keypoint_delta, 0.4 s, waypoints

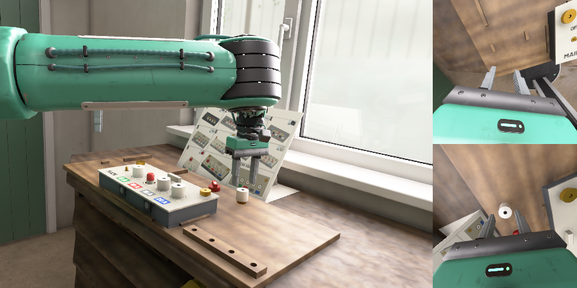R 97 281 861, 0 100 0, -87 0 -49, 45. L -378 207 1084, 0 100 0, 25 0 -97, 40. Base. Camera 1145, 2 21 98, 100 -8 0

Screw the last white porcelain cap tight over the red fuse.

R500534501499501498499500498 L500500500 B500500500
